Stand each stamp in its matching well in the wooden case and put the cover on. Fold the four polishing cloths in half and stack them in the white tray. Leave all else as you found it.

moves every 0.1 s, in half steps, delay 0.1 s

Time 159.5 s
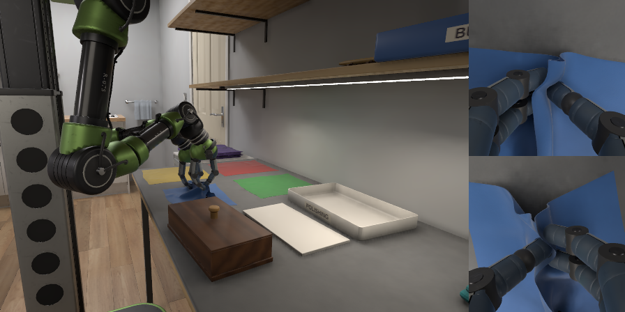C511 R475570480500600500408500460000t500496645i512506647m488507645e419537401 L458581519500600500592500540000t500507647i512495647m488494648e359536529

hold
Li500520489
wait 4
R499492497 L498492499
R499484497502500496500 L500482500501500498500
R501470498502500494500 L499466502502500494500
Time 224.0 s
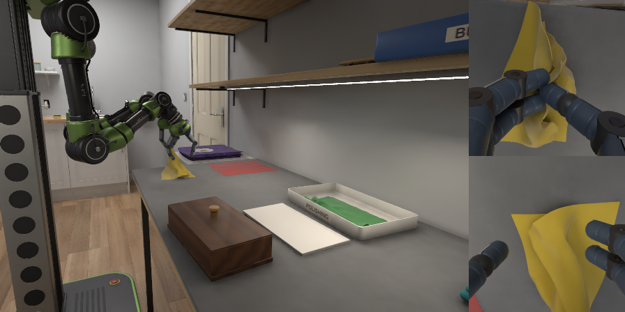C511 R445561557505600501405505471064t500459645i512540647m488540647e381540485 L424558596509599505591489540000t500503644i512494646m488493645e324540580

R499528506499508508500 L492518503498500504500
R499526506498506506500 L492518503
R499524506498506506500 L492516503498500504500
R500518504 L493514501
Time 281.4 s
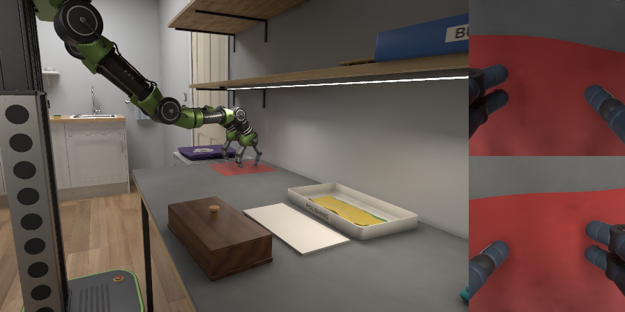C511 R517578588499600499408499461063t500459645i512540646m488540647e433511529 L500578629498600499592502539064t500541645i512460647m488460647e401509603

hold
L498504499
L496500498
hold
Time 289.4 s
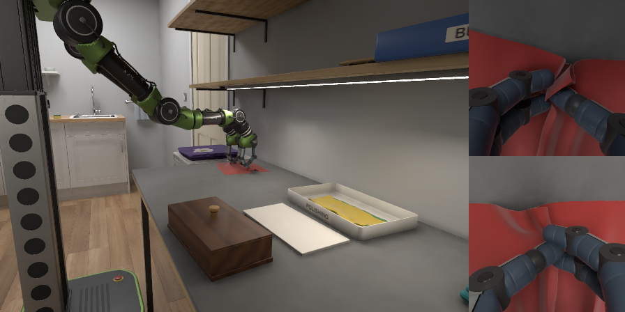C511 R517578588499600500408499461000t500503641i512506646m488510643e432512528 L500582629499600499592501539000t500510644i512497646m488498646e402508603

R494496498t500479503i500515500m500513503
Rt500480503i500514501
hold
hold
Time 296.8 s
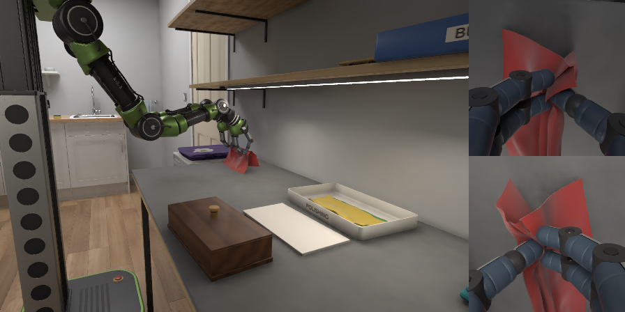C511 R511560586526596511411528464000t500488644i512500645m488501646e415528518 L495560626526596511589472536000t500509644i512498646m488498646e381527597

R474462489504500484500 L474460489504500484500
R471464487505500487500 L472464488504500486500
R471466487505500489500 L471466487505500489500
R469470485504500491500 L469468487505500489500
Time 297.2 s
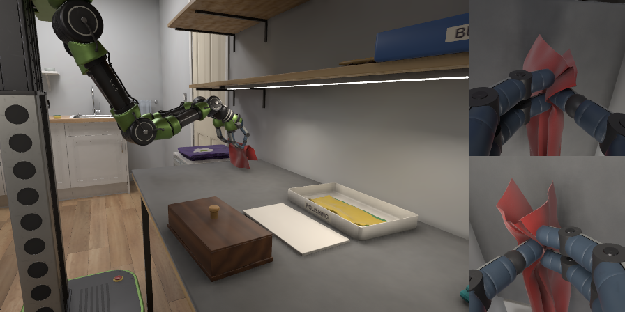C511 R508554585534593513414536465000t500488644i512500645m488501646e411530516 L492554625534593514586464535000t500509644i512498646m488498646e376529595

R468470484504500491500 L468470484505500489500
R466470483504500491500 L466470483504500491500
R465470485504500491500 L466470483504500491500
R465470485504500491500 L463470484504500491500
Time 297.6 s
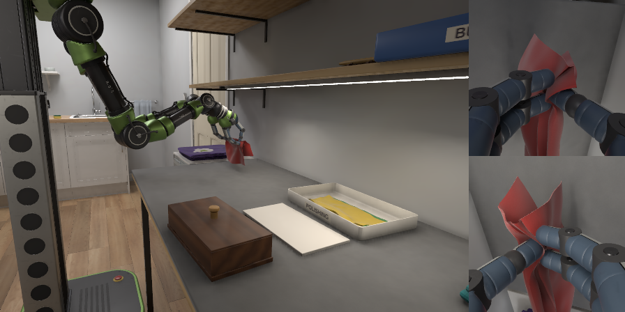C511 R503549582539591516416542466000t500488644i512500645m488501646e405534511 L487548622540590516584457534000t500509644i512498646m488498646e368533593

R467472486504500491500 L465472485504500491500
R471474486502500490500 L469474487504500491500
R475478487501500492500 L475478487503500493500
R480482491502500494500 L480484491502500494500
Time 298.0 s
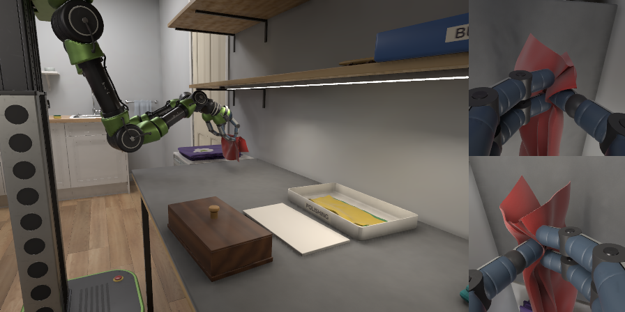C511 R498544580544588518418547467000t500488644i512500645m488501646e400536508 L482544620544588518581452533000t500509644i512497646m488498646e362535592

R485488494502500496500 L485488494
hold
hold
hold
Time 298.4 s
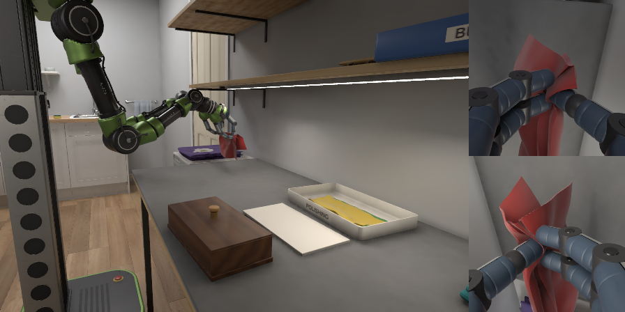C511 R496542579546587518419549467000t500488644i512500645m488501646e399536507 L480542619546587519580450532000t500509644i512497646m488498646e361536591

hold
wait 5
B500499500
B501495500
B502488500
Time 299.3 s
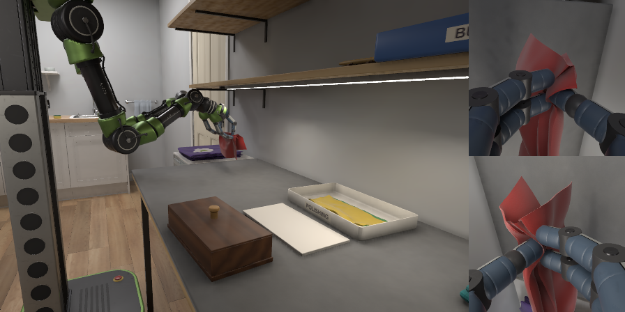C511 R496542579546587518420549467000t500488644i512500645m488501646e399536506 L480542619546587519580450532000t500509644i512497646m488498646e361536591

B502481500
B503474500
B504467501
B505460501
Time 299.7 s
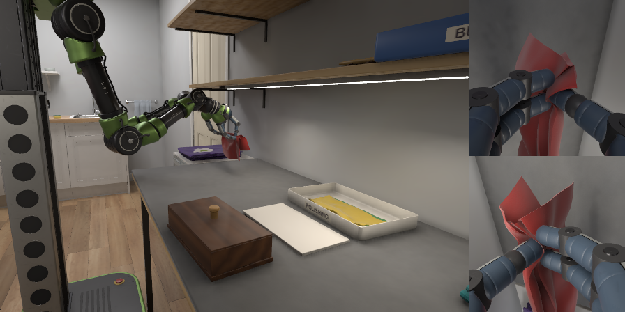C511 R501542571546587518420550467000t500488644i512500645m488501646e405536498 L485542610546587519580450533000t500509644i512497646m488498646e367536582

B506455501
B507450500
B507445501
B507440501
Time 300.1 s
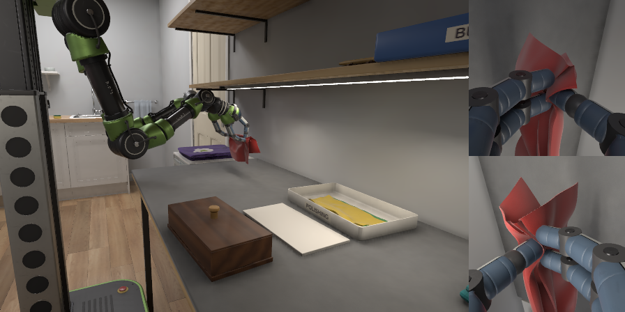C511 R512542554546587518420549467000t500488644i512500645m488501646e416536481 L496542594546587519580450533000t500509644i512497646m488498646e377536565

B508435501
B509432501
L500498496 B509429501
B509427501
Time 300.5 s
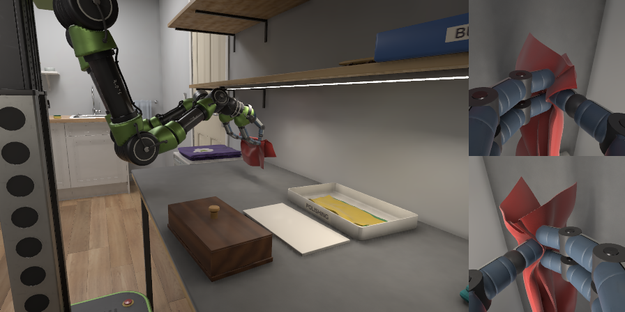C511 R527542531546587519420549467000t500488644i512500645m488501646e431536458 L510542571546587519580450533000t500509644i512497646m488498646e392536542

B510424501
B510423501
B510423501
B510424501
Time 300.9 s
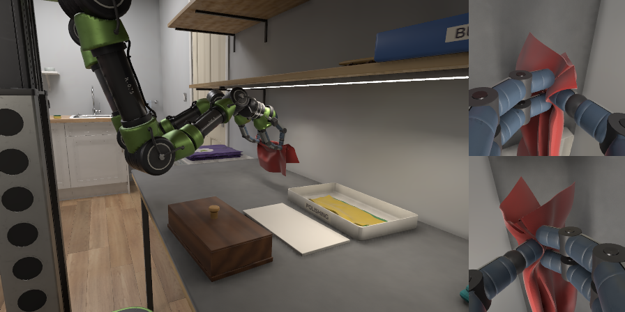C511 R544542505546587519420549467000t500488644i512500645m488501646e448536432 L527542544546587519580450533000t500509644i512497646m488498646e409536516

B510424501
B509425501
B509427501
R496498498 B509430501
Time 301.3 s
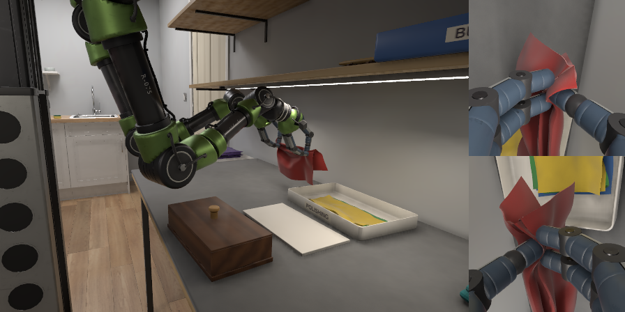C511 R560542479546587519420549466000t500488644i512500645m488501646e465536406 L544542519546587519580450533000t500509644i512497646m488498646e425536490

B509434501
B508438501
B507442501
B507446501
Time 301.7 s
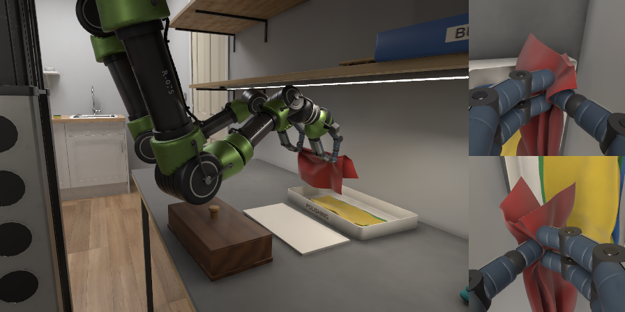C511 R575543457546587519420549466000t500488644i512500645m488501646e479536384 L558542497546587520580450534000t500509644i512497646m488498646e439536468

B506452501
B506458500
B504464500
B504470500
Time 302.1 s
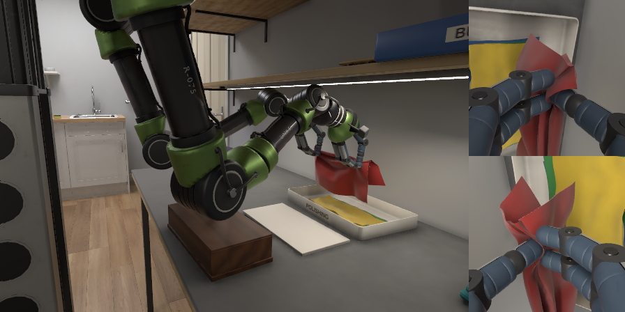C511 R584542442546587519420549466000t500488644i512500645m488501646e489536369 L568542482546587520580450534000t500509644i512497646m488498646e449536453

B503477501
B502484500
B501491500
hold
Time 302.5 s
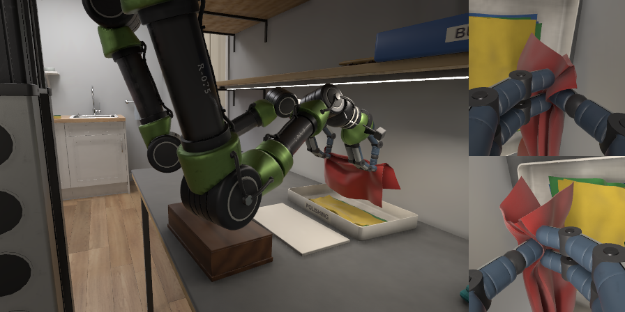C511 R588543436545587519420549466000t500488644i512500645m488501646e493536363 L572542476545587520580450534000t500509644i512497646m488498646e453536446

hold
hold
hold
hold
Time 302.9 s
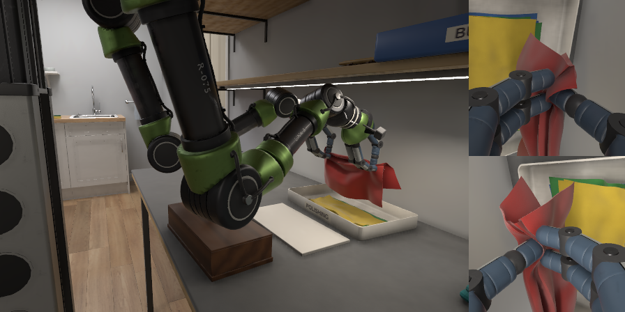C511 R588542437546587519420549466000t500488644i512500645m488501646e493536363 L572542476546587520580450534000t500509644i512497646m488498646e453536446

hold
hold
hold
R501500503 L501500503
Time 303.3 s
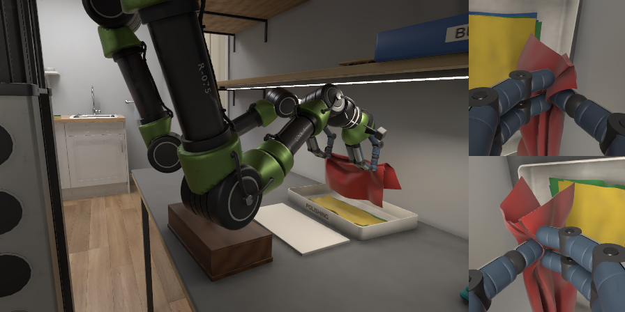C511 R588542436546587519420549466000t500488644i512500645m488501646e493536363 L572542476546587520580450534000t500509644i512497646m488498646e453536446

R505502504 L505502504
R511504509 L511504509
R516506513 L516506513
R521508518 L521508518
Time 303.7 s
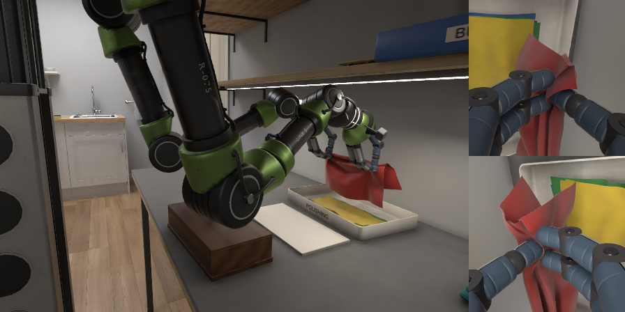C511 R590543438546587519420549466000t500488644i512500645m488501646e494536364 L573543477546587520580450534000t500509644i512497646m488498646e455535447

R524510519 L524510521
R526512520499500502500 L526510520500500500500
R526512520 L526510520
R526512520 L526512520499500502500
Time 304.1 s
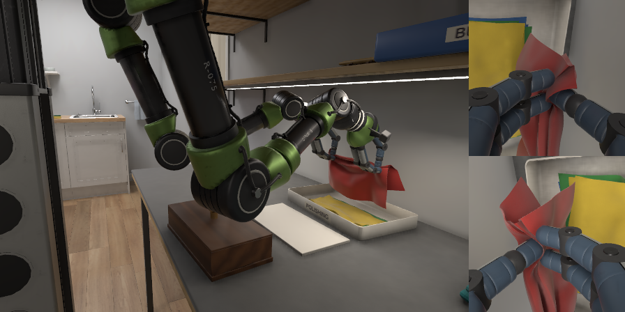C511 R594545441545587519420549466000t500488644i512500645m488501646e497534367 L578545481545587520580451534000t500509644i512497646m488498646e458534448

R526512520 L526512520
R526512520 L526512520
R527512518 L527514518
R526512515 L528512516500500500500
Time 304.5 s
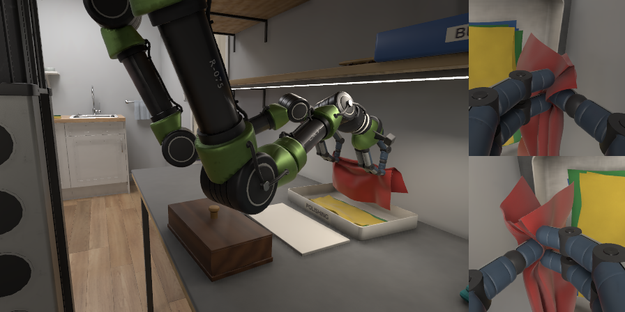C511 R599548445545587519420548466000t500488644i512500645m488501646e501532370 L583547484545587519581451534000t500509644i512497646m488498646e462532450

R527514514499500502500 L527514514
R527516514 L527516514499500502500
R528518512 L526518511
R522522509501500503500 L522522509
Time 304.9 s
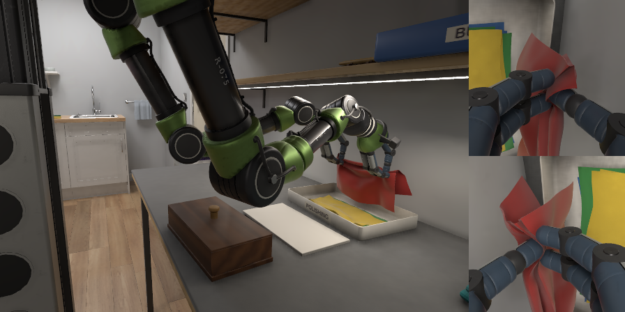C511 R604551447544588518419547465000t500488644i512500645m488501646e504530372 L587550487543588519581453534000t500509644i512497646m488498646e467530451

R515526506 L517524507499500502500
R504530502498500504500 L506530502
R494530498 L494532498499500502500
R485530494 L485530494499500502500
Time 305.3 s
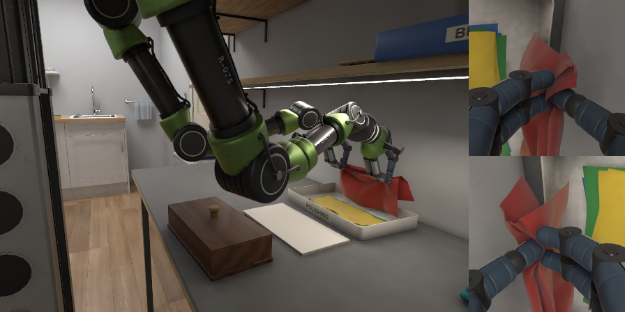C511 R606555448542589518418546465000t500488644i512500645m488501646e506529373 L589555487543589518582454534000t500509644i512498646m488498646e468529452

R480530491499500502500 L480528491
R476528490 L476526490499500502500
R474524489499500502500 L474524489499500502500
R472522488499500502500 L472524488498500504500
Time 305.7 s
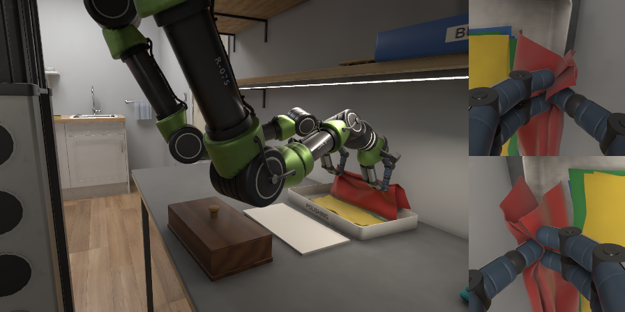C511 R602560446541589517418545465000t500488644i512500645m488501646e503531371 L586560486542589518582455535000t500509644i512498646m488498646e465531451

R472522488 L472524488
R472524488499500502500 L472524488
R472522488499500502500 L472522488499500502500
R471522486498500504500 L471522487
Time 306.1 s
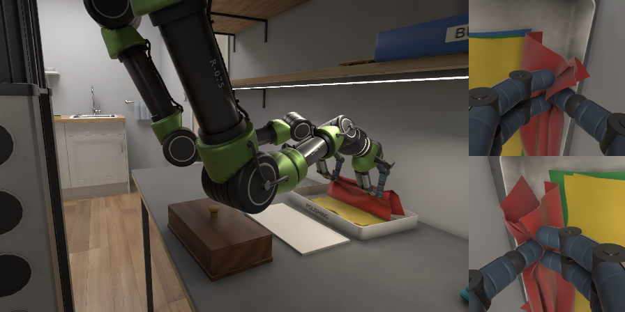C511 R598564445540590517417544465000t500488644i512500645m488501646e500533369 L582564484540590517583456535000t500509644i512498646m488498646e461533450

R471522486 L471520487499500502500
R471522487 L471522487
R471522487499500502500 L471522487499500502500
R471520487 L471520486499500502500
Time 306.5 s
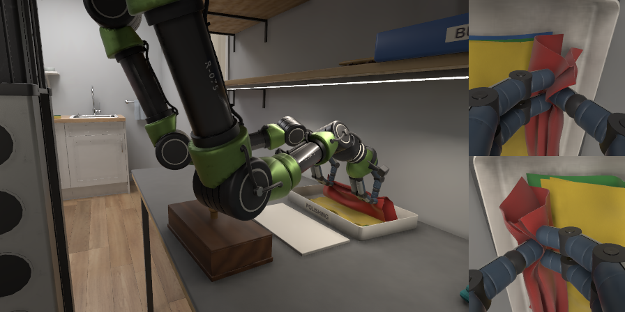C511 R594568443539591517417543465000t500488644i512500645m488501646e497534367 L578567483539590517583457535000t500509644i512498646m488498646e457534449

R471518487499500502500 L471520486
R469518487 L471518486499500502500
R471516487499500502500 L469518487
R472516488 L472514488499500502500
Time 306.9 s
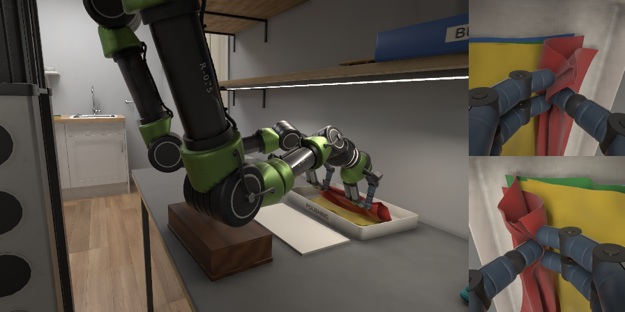C511 R589571441538591516416542464000t500488644i512500645m488501646e493536363 L572571480538591517584458535000t500509644i512498646m488498646e452536447

R476512490499500502500 L474512489
R482510492 L482508492499500502500
R485506494 L487506495
hold
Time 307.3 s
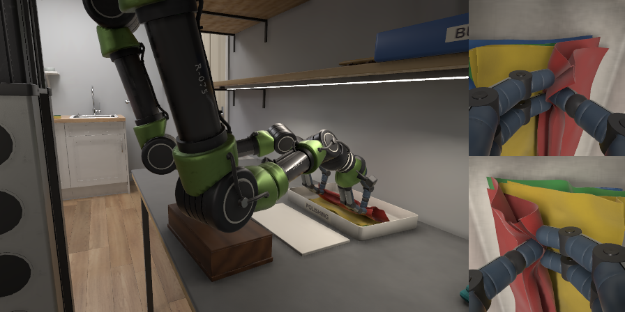C511 R585573439538591516416541464000t500488644i512500645m488501646e491537361 L569573479538591516584459536000t500509644i512498646m488498646e449537447

L494502498
hold
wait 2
R498500499501500498500i500486492 L497498501501500498500t500479489m500516491
R496500498502500496500t500514493i500494496m500492495 L495498502502500496500t500487493i500508495m500508495
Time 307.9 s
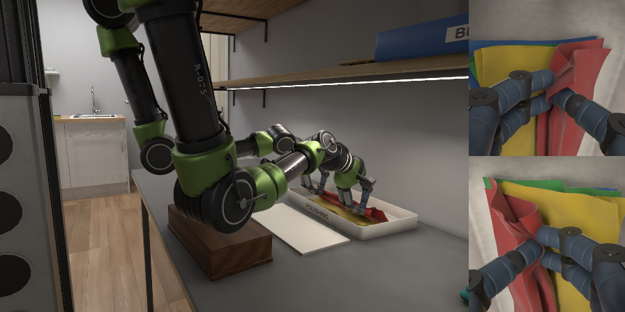C511 R585573439537591516416541464000t500488644i512500645m488501646e490537361 L569573479537591516584459536000t500509644i512498646m488498646e448537446

R494498498502500494500t500500498i500510500m500509499 L493496501t500502499i500493499m500493499
R493494497t500490501i500519502m500518501 L492494499502500494500t500512501i500482501m500482501
R489490495502500496500t500487502i500522502m500521501 L489490495t500515502i500481501m500481501
R485488494m500517502 L486488492t500513502m500484501
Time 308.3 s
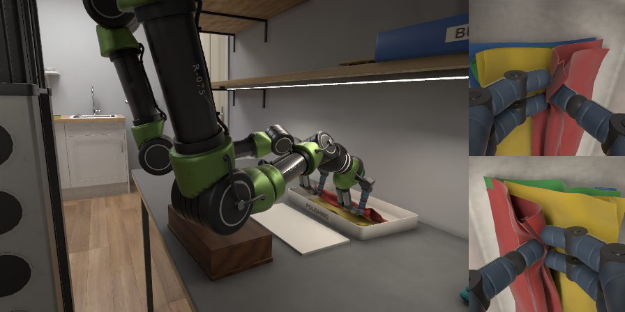C511 R584573439540590517417543465009t500485644i512511646m488511645e489537360 L568573479539590517583457535009t500515644i512488646m488488646e446538446

R480486491500500500500t500495501i500508500m500508500 L482484490500500500500t500506501i500493501m500493500
R476480490498500504500i500502500m500502500 L478482491498500504500m500498500
R476476490497500507500 L476476490496500509500
R477472488495500513500 L476472490495500513500
